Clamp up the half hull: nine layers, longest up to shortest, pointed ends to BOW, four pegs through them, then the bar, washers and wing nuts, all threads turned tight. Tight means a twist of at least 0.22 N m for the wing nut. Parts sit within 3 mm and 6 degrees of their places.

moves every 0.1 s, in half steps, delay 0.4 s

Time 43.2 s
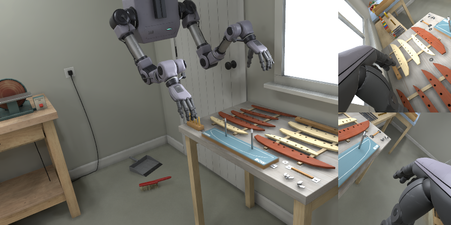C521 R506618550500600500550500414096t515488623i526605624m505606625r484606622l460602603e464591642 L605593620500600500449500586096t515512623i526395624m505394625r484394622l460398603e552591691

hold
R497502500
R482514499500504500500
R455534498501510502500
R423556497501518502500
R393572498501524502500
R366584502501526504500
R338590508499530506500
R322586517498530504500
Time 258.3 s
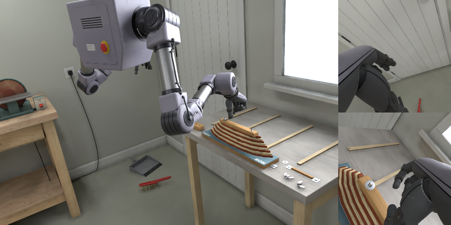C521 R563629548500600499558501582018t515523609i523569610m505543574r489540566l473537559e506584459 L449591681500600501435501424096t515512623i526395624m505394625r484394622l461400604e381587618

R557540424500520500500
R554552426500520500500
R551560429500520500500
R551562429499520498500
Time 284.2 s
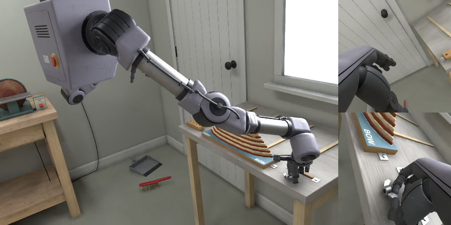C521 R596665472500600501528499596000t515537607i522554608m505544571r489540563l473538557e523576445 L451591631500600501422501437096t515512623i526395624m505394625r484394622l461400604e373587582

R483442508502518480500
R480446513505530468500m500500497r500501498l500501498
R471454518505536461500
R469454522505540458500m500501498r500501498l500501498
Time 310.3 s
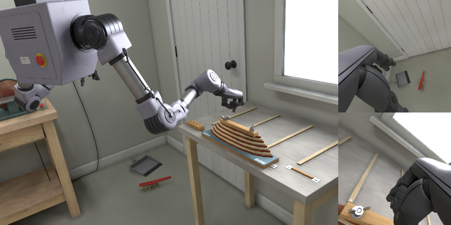C521 R563623555514599508586484548000t521544580i520547624m505543575r489540566l473538560e487589472 L374591650500600501449501414096t515512623i526395624m505394625r484394622l461400604e318587576

R506498495501486502500
hold
hold
hold
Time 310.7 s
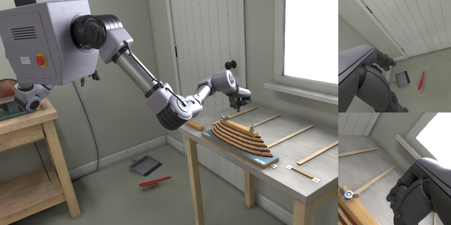C521 R567622552511599512561484577000t521544580i520547624m505543575r489540566l473538560e498579462 L375591650500600501449501414096t515512623i526395624m505394625r484394622l461400604e318587576

B497497500
B489489500
B478477500
B469467500
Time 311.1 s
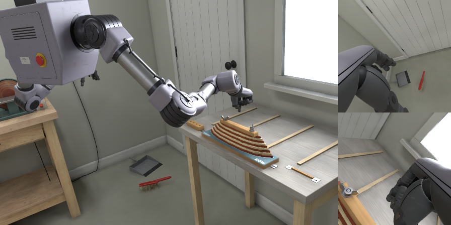C521 R567622551510599513559484579000t521544580i520547624m505543575r489540566l473538560e499579461 L374591650500600501449501414096t515512623i526395624m505394625r484394622l461400604e318587576

B463461499
B463461499
B467466500
B477476500
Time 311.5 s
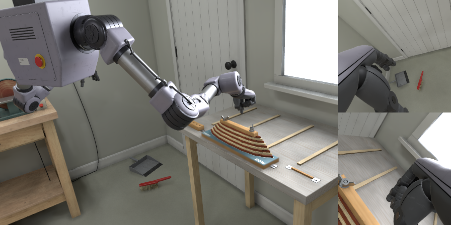C521 R570622541510599513559484579000t521544580i520547624m505543575r489540566l473538560e502579450 L378591639500600501449501414096t515512623i526395624m505394625r484394622l461400604e321587565

B489489500
hold
hold
hold
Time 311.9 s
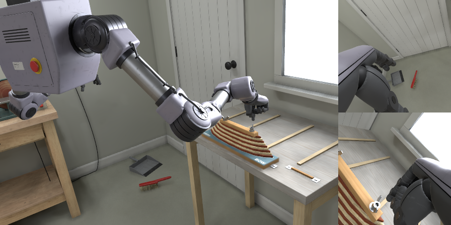C521 R576622521510599513559484579000t521544580i520547624m505543575r489540566l473538560e507579431 L383591619500600501449501414096t515512623i526395624m505394625r484394622l461400604e327587546

hold
R500500500
hold
hold
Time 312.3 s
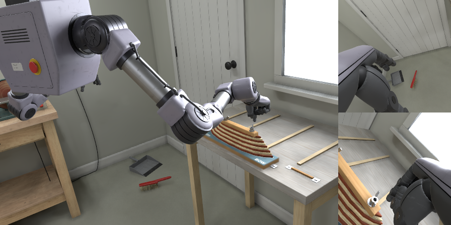C521 R576622521510599513559484579000t521544580i520547624m505543575r489540566l473538560e507579431 L383591619500600501449501414096t515512623i526395624m505394625r484394622l461400604e327587546

R504514499502500499500
R507524499
R504522499
hold
hold
